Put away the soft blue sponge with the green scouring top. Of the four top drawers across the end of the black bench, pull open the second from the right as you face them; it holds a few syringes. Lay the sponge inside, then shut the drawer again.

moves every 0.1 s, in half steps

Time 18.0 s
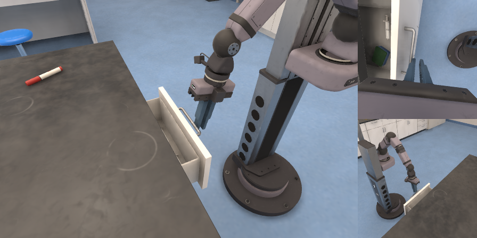C543 R515621371479597491589523540014e585502397

R404498458
R410498462
R427498469
R445498476
R462498484
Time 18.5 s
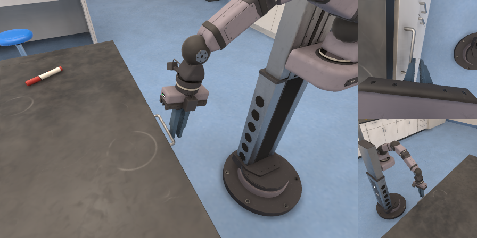C543 R494621361479597490589523540014e574518392

R474498490
R480498494
R482498495
R488498497
R497498499501502502500
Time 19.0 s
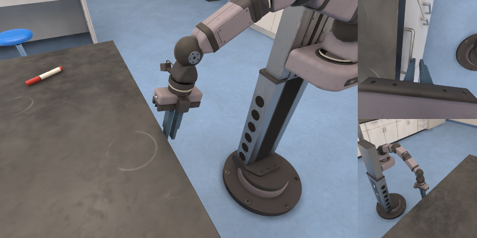C543 R490620360478597490589524540014e572523391

hold
hold
R514494507
R530484513500500500540
R547464522500500500540
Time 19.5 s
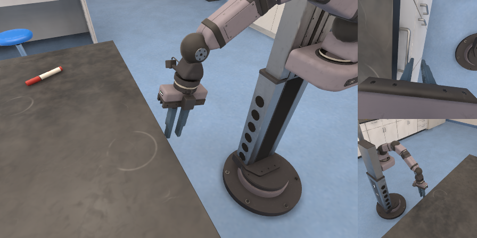C543 R495618361478597491589524539041e574518392

R561450527500500500540
R563430528500500500540
R561418527499500498540
R553418524501500497534
R545426521
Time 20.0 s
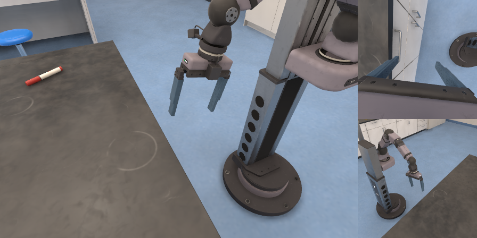C543 R510598369477597490589525539128e589498398

R533444514
R522464510
R511484504
R503496501
hold
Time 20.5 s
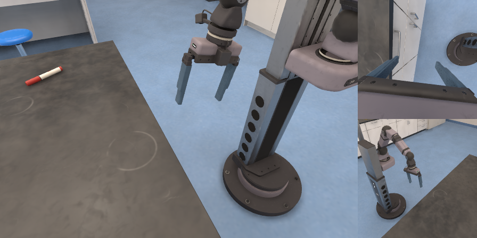C543 R514592370478597491589524539128e596492401

hold
hold
hold
hold
hold
